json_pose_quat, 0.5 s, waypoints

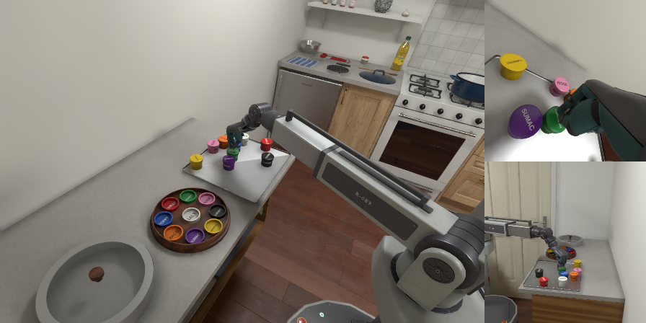R 616 -521 934, 0 0 -100, 77 -63 0, 0, tips 16 47 119, 24 55 121, 5 48 121, -8 30 70, -17 31 62. Camera 508 419 1565, 5 -80 -60, -99 -13 9
{"arm": {"position": [0.616, -0.521, 0.934], "rotation": [0.001, -0.903, -0.429, 0.002], "gripper": 0.000, "thumb": [0.016, 0.047, 0.119], "index": [0.024, 0.055, 0.121], "middle": [0.005, 0.048, 0.121], "ring": [-0.008, 0.030, 0.070], "little": [-0.017, 0.031, 0.062]}}

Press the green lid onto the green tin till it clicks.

{"arm": {"position": [0.614, -0.521, 0.916], "thumb": [0.016, 0.046, 0.119], "index": [0.024, 0.053, 0.120], "middle": [0.005, 0.051, 0.122], "ring": [-0.008, 0.030, 0.069], "little": [-0.016, 0.031, 0.064]}}
